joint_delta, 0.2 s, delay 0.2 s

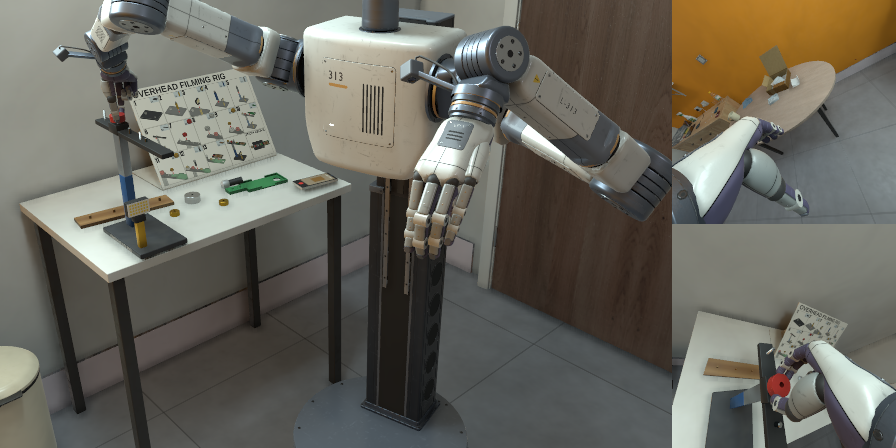R joints 119 11 98 116 -132 -32 31, 160 -654 314, 0 0 -100, -74 -67 0, 28, tips 14 25 124, 24 67 125, 7 67 125, -10 40 61, -21 39 55. L joints 69 64 -33 112 70 -99 35, 521 348 432, 0 0 -100, -100 0 0, 96, tips 15 12 123, 21 -106 124, 4 -106 125, -13 -107 122, -28 -104 102. Torso joints 713. Base. Camera 1275 678 841, -76 -48 -45, -54 84 0

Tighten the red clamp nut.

R322580421304453071961485t502517496i499493498m499491497r500500497l500500498 L501501501501502499501500 B500500500
